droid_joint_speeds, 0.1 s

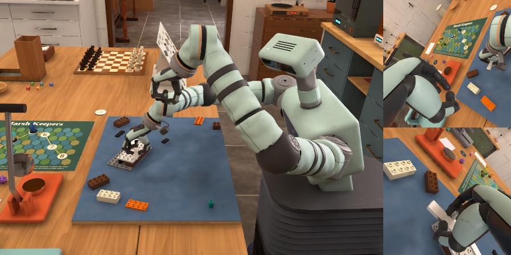R joints 105 25 -55 69 80 -103 93, 690 35 97, -1 4 -100, 100 2 0, 5, tips 15 27 90, 15 51 91, 5 38 53. L joints 129 71 -56 81 136 -115 58, 587 205 368, 0 0 -100, -90 44 0, 0, tips 15 -30 90, 15 -48 92, 5 -37 62. Torso joints 92. Base. Camera 567 1036 775, -5 -87 -50, -100 4 3

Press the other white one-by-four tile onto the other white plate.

[0.00, 0.04, 0.01, -0.36, -0.03, -0.12, 0.36, 1.00, 0.000, 0.000, 0.000, 0.000, 0.000, 0.000, 0.000, 0.000, 0.000, 0.00, 0.00, 0.00, 0.00, 0.00, 0.00, 0.00, 1.00, 0.000, 0.000, 0.000, 0.000, 0.000, 0.000, 0.000, 0.000, 0.000, 0.000, 0.000, 0.000, 0.00]
